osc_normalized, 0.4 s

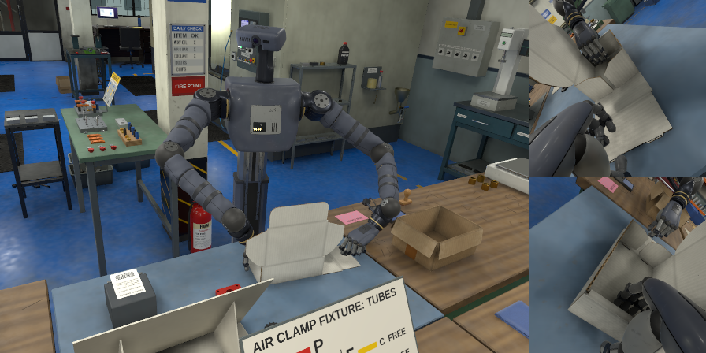R 537 -93 23, 1 -6 -100, -13 99 -6, 54, tips 15 12 124, 21 81 126, 4 82 125, -12 81 121, -28 83 109. L 503 264 13, 2 -9 -100, -23 97 -9, 22, tips 16 -21 106, 16 -73 108, 6 -44 75, -10 -40 66, -21 -39 60. Base. Camera 1613 -344 851, -89 21 -41, 20 98 6

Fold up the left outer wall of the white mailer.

[-0.015, 0.030, -0.114, -0.001, 0.000, 0.027, -0.13, 0.000, 0.000, 0.000, 0.000, 0.000, 0.000, 0.000, 0.000, 0.000, 0.000, 0.000, 0.000, 0.000, 0.000, 0.000, -0.066, 0.012, -0.041, 0.000, 0.000, 0.028, 0.54, 0.000, 0.000, 0.000, 0.000, 0.000, 0.000, 0.000, 0.000, 0.000, 0.000, 0.000, 0.000, 0.000, 0.000, 0.000, 0.000, 0.000, 0.000]
